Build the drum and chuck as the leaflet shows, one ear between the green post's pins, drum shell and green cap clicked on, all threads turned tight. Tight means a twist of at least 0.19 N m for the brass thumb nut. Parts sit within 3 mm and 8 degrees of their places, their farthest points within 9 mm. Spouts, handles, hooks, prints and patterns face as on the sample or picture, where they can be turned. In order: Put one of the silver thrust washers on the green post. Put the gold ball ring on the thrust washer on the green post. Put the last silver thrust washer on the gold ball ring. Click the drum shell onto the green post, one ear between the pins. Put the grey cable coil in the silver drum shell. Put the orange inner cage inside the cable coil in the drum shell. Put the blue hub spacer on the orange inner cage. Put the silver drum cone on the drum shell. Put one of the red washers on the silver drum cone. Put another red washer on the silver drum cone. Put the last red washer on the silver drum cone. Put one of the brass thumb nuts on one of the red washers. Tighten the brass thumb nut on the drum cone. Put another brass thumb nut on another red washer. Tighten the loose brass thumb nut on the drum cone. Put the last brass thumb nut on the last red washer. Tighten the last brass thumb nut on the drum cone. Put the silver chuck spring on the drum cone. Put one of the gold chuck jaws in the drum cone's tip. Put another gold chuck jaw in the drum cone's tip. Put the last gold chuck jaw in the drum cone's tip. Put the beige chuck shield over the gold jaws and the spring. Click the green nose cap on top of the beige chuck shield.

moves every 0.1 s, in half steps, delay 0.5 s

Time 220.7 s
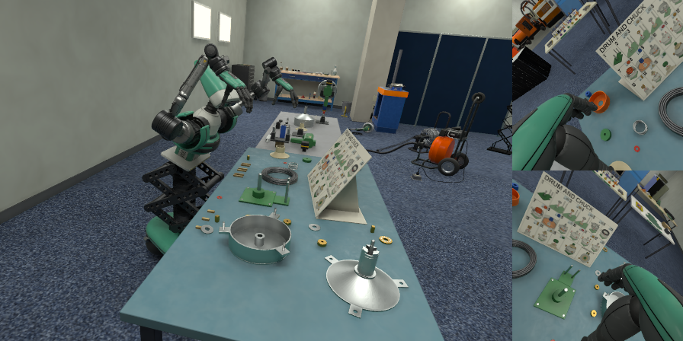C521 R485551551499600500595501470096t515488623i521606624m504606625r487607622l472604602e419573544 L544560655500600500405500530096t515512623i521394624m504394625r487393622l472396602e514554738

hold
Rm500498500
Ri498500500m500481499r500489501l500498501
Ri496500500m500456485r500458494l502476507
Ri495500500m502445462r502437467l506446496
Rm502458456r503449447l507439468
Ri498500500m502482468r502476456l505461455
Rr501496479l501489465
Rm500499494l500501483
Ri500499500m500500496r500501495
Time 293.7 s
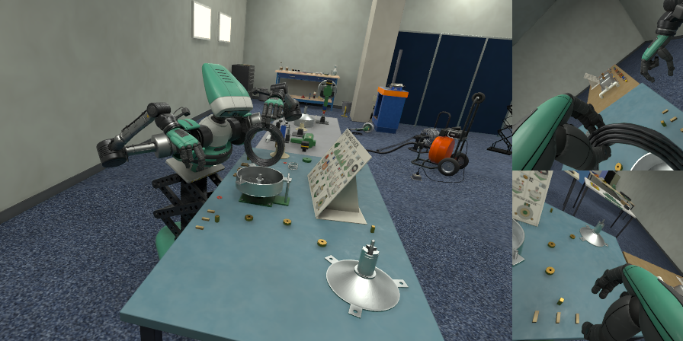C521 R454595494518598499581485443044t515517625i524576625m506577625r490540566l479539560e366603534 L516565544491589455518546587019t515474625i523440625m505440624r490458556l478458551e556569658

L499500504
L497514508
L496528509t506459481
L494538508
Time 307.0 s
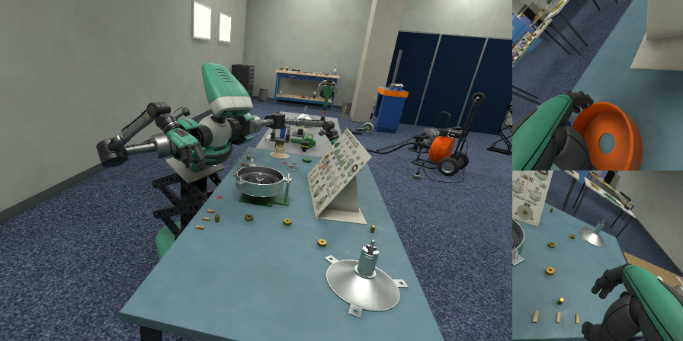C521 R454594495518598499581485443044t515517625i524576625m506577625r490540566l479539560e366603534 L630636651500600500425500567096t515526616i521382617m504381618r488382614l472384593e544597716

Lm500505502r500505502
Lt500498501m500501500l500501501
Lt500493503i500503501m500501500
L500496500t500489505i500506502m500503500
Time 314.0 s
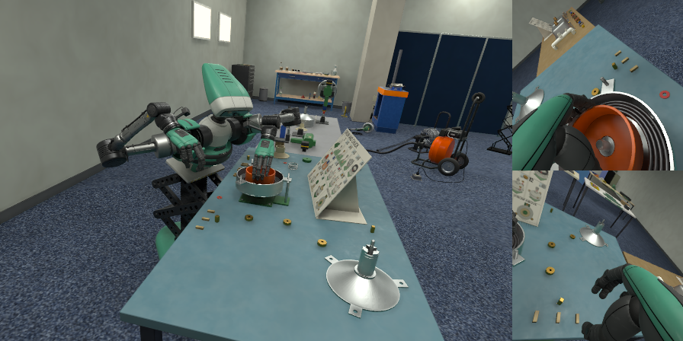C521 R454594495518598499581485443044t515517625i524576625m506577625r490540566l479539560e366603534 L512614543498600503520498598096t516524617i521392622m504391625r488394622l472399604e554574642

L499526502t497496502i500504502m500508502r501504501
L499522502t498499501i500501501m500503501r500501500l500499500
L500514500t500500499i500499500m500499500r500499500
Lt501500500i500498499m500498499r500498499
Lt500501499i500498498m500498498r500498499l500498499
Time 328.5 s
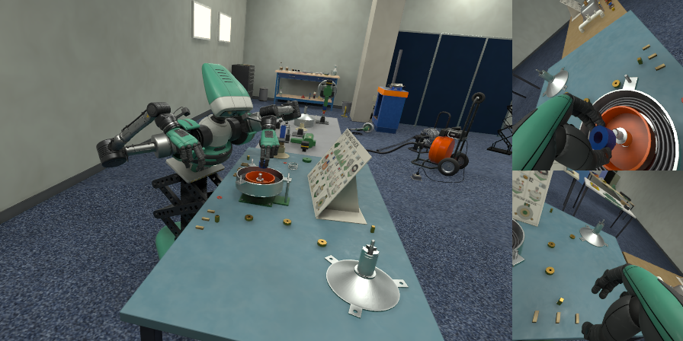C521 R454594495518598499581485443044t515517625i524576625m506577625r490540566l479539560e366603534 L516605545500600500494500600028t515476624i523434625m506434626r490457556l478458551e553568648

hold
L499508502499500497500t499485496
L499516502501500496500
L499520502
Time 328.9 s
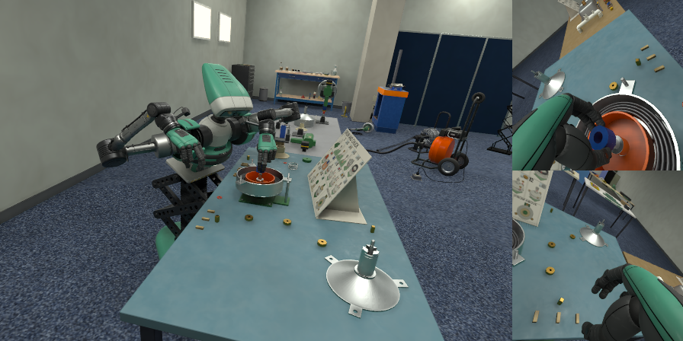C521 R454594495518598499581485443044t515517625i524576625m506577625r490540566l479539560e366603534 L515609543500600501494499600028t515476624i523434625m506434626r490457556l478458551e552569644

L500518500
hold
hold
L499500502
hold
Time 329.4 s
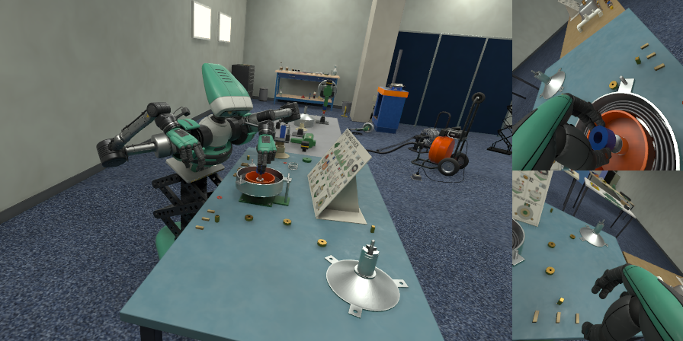C521 R454594495518598499581485443044t515517625i524576625m506577625r490540566l479539560e366603534 L515610543502600501494500600028t515476624i523434625m506434626r490457556l478458551e552569643

hold
L500508500
L500518500t500489498i500505499m500507498
L500520500t500496500i500502500m500502500
L500516500t500501500i500499500m500499500
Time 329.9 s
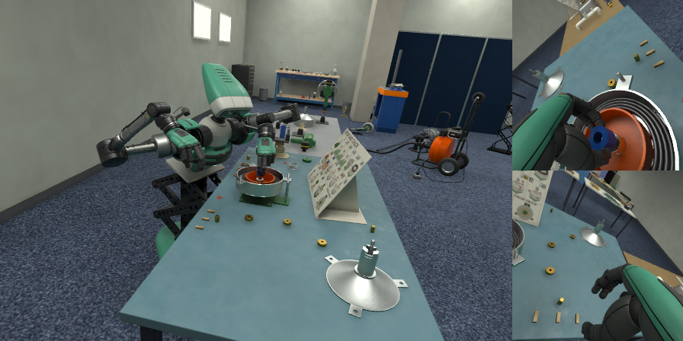C521 R454594495518598499581485443044t515517625i524576625m506577625r490540566l479539560e366603534 L515613543502600501494499600028t514476624i523434625m506433626r490457556l478458551e553570643

L499508502t500501500i500498500m500499500
L499502502t500501500i500498500m500498500
Lt500502500i500497500m500498500
Lt500505500i500494500m500493500r500501501l500501501
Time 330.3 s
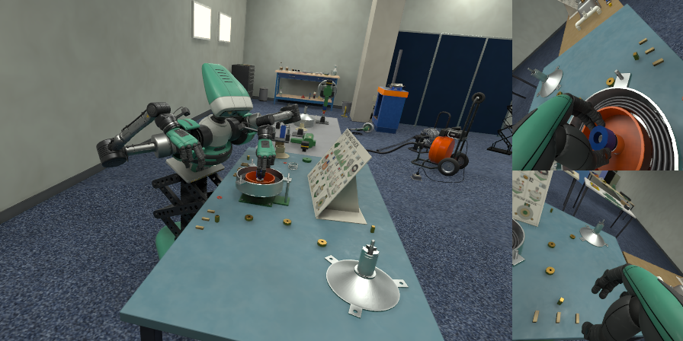C521 R454594495518598499581485443044t515517625i524576625m506577625r490540566l479539560e366603534 L515616543502600501494499600028t514477624i524434625m506433626r490457556l478458551e553571643

Lt500508500i500491500m500490499r500501502l500500503
Lt501505500r500502506l500501504
Li500495500r500501504l501503504
Lm500499500r500503504l501502505
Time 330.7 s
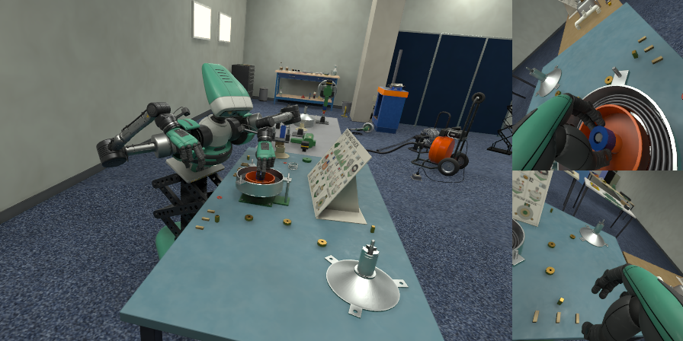C521 R454594495518598499581485443044t515517625i524576625m506577625r490540566l479539560e366603534 L515617543502600501494499600032t514479625i524432625m506432626r490457556l478458551e553572643

Lr500502503
Lr500501503
Ll501500502
Lr500500502
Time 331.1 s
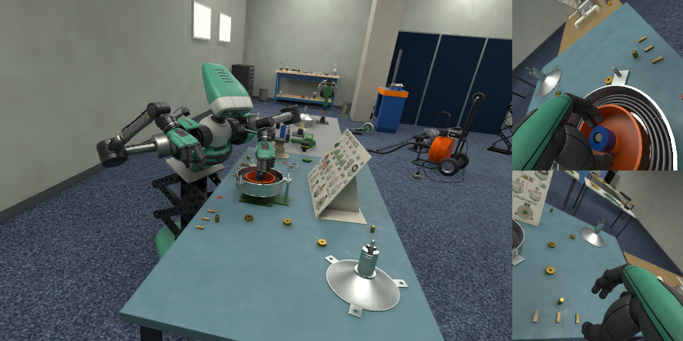C521 R454594495518598499581485443044t515517625i524576625m506577625r490540566l479539560e366603534 L515617543502600501494499600048t515485625i524423625m506422625r490459560l478459554e553572643

Lr500499502
hold
L500498500
L500488500e498492503
L500476500e493484500
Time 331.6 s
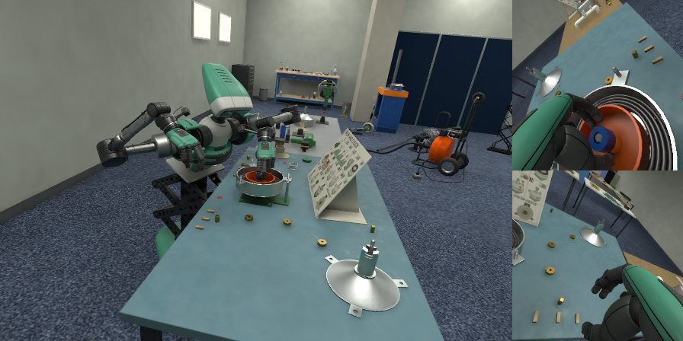C521 R454594495518598499581485443044t515517625i524576625m506577625r490540566l479539560e366603534 L515617543502600501494499600049t515485625i524422625m506421625r490461564l479461559e553572643

L500464500
L499458502
L499464502
L500470500
L500474500
L500478500
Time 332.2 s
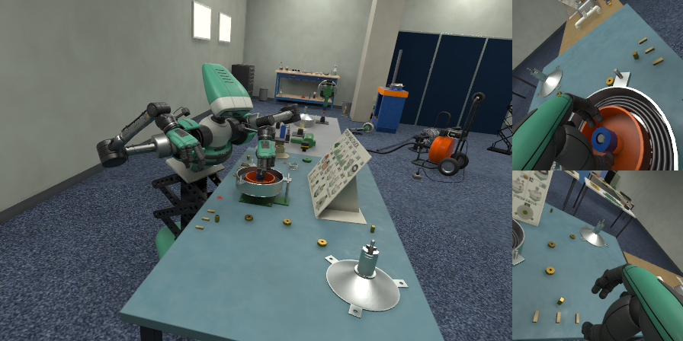C521 R454595495518598499581485443044t515517625i524576625m506577625r490540566l479539560e366603534 L515615543502600501494499600049t515485625i524422625m506421625r490460566l479461560e553570643

hold
L500496500
hold
hold
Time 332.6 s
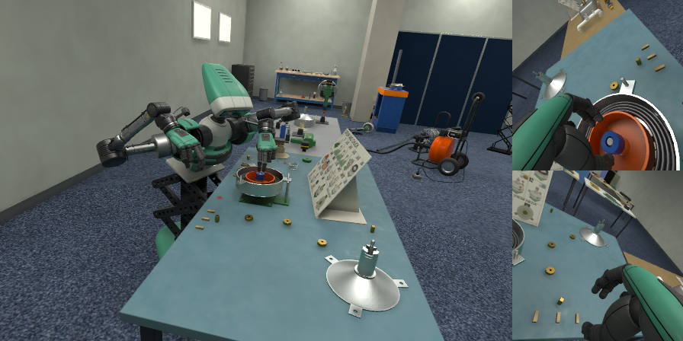C521 R454594495518598499581485443044t515517625i524576625m506577625r490540566l479539560e366603534 L515608543502600501494499600049t515485625i524422625m506421625r490460566l479461560e552568643

B502497498
B507489493
B515478485
B522466477
L499504490 B528457471
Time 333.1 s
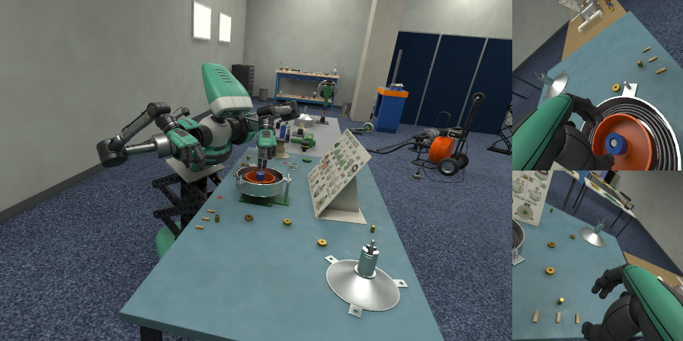C521 R454594495518598499581485443044t515517625i524576625m506577625r490540566l479539560e366603534 L515604543502600501494499600049t515485625i524422625m506421625r490460566l479461560e551567643

B532451468
B533449466
B532449465
B530452467
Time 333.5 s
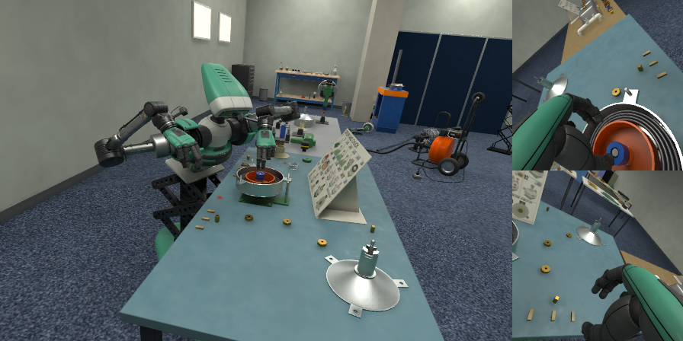C521 R451594490518598498580485441044t515517625i524576625m506577625r490540566l479539560e363603531 L513604537502600500496500600049t515485625i524422625m506421625r490460566l479461560e551567635

B527458472
B522467478
B515478485
B507490493
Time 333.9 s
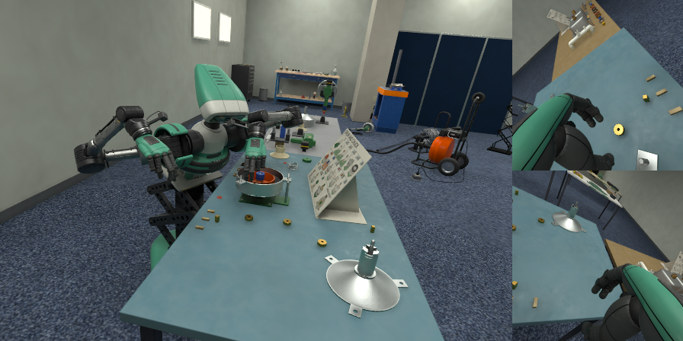C521 R437595467518598498575485435044t515517625i524576625m506577625r490540566l479539560e352603514 L503604509502600500504499600049t515485625i524422625m506421625r490460566l479461560e549567600

hold
B500500499
B501499499
B502497498
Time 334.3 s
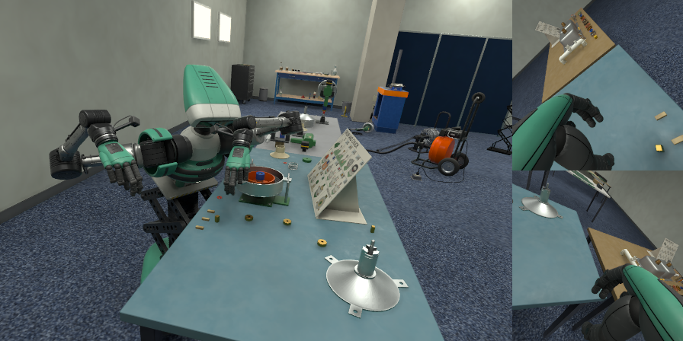C521 R418595442518598496568485428044t515517625i524576625m506577625r490540566l479539560e340603499 L488605477502600501514499599049t515485625i524422625m506421625r490460566l479461560e544567569

B503496497
B503495497
B503495497
B504494496
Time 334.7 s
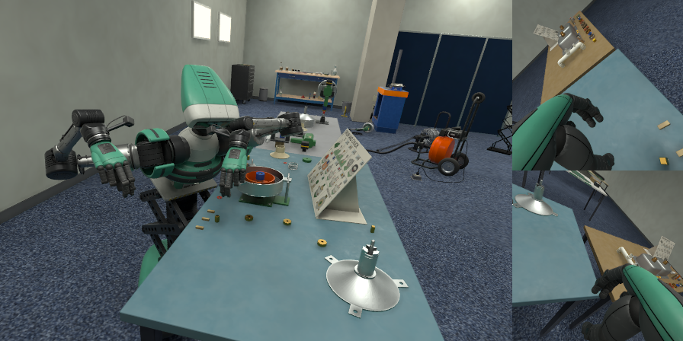C521 R416594440517598496567485427044t515517625i524576625m506577625r490540566l479539560e338603498 L486604474502600500516499599049t515485625i524422625m506421625r490460566l479461560e543567564

B505493495
B505493495
B505493495
B505492495
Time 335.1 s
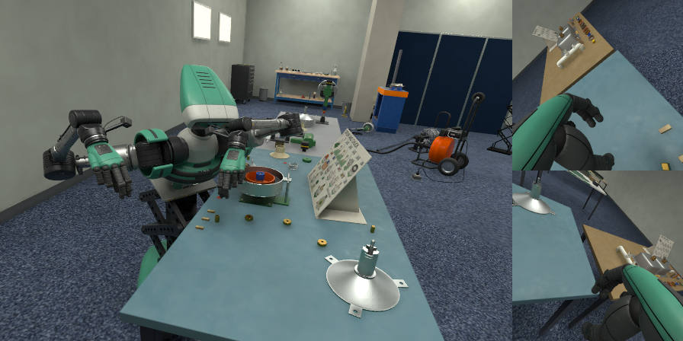C521 R415595438517598496566485427044t515517625i524576625m506577625r490540566l479539560e337603496 L485605472502600500516499599049t515485625i524422625m506421625r490460566l479461560e542567562

B506491495
B506491494
B506491493
B506491494
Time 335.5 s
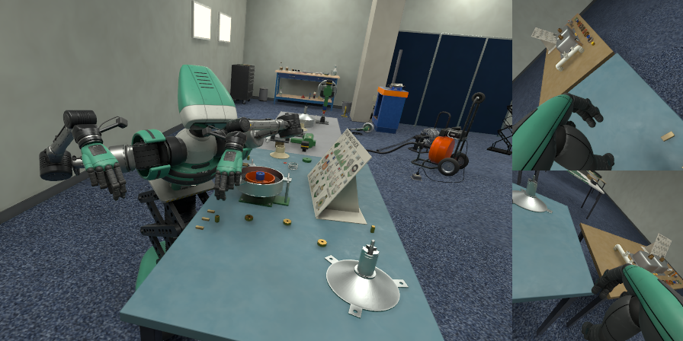C521 R412595435517598495565485426044t515517625i524576625m506577625r490540566l479539560e335603494 L482605468502600500518499598049t515485625i524422625m506421625r490460566l479461560e541567557

B506491494
B506492494
B506492494
B506492494
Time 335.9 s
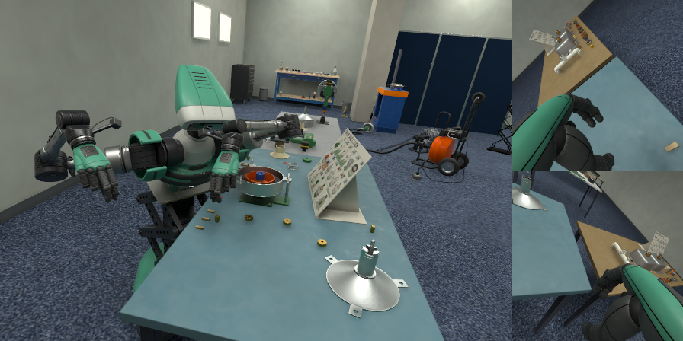C521 R408594431517598495564485425044t515517625i524576625m506577625r490540566l479539560e333603492 L479604463502600500519499598049t515485625i524422625m506421625r490460566l479461560e540567551

B505491494
B505492495
B505493495
B505493495
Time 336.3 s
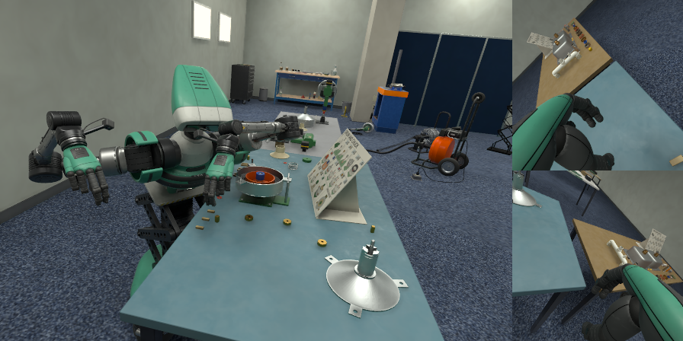C521 R404594427517598495563485424044t515517625i524576625m506577625r490540566l479539560e330603489 L476604457502600500521499598049t515485625i524422625m506421625r490460566l479461560e538567544

B504494496
B504495497
B503495497
B503496497
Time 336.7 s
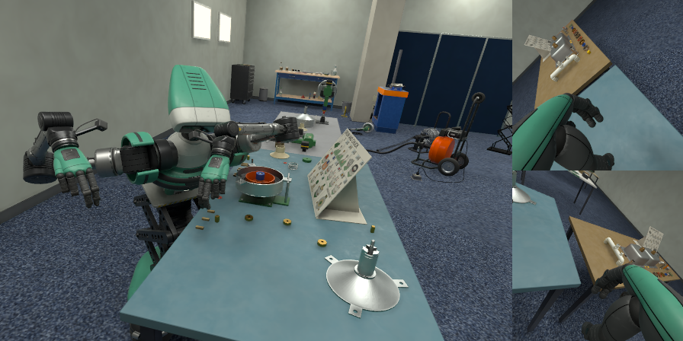C521 R400595423517598494561485422044t515517625i524576625m506577625r490540566l479539560e327603487 L472604452502600500523499597049t515485625i524422625m506421625r490460566l479461560e536567538

B502497498
B501498498
B501498499
hold
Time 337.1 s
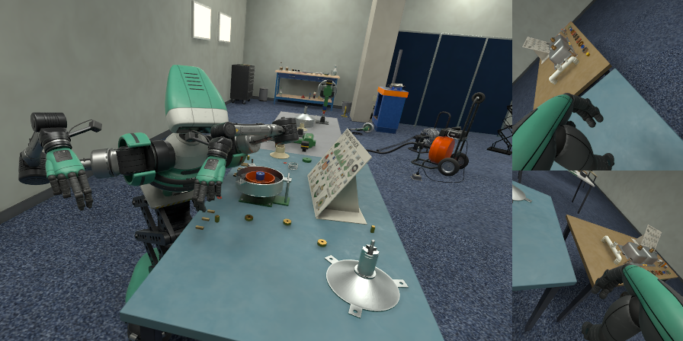C521 R398595420517598494560485422044t515517625i524576625m506577625r490540566l479539560e325603485 L470604449502600500524499597049t515485625i524422625m506421625r490460566l479461560e535567534

hold
hold
hold
B501499499
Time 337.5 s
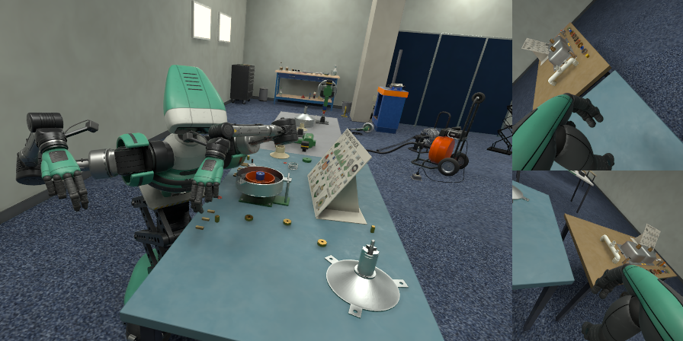C521 R396595419517598494560485421044t515517625i524576625m506577625r490540566l479539560e324603484 L469604447502600500525499597049t515485625i524422625m506421625r490460566l479461560e534567531

hold
B501498499
B501498499
B502497498
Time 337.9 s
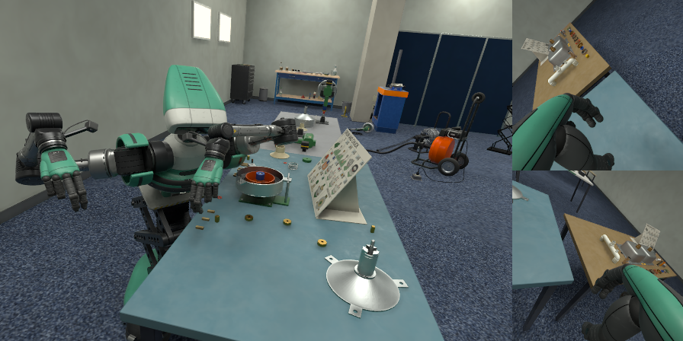C521 R396594419517598494560485421044t515517625i524576625m506577625r490540566l479539560e324603483 L469604446502600500525499597049t515485625i524422625m506421625r490460566l479461560e534567531

B502497498
B502497498
B502497498
B502497498
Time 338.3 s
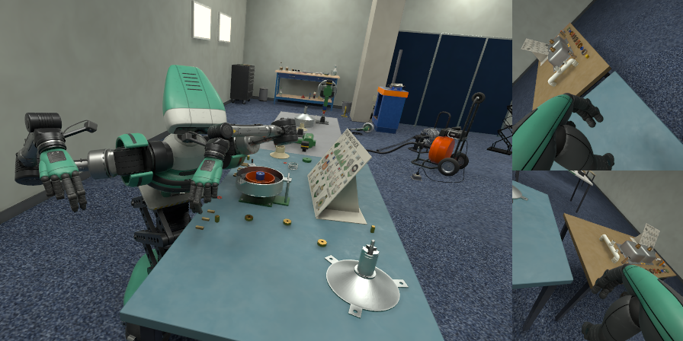C521 R395595418517598494560485421044t515517625i524576625m506577625r490540566l479539560e324603483 L468605446502600500525499597049t515485625i524422625m506421625r490460566l479461560e534567530

B502497498
B502497497
B503496497
B503496497
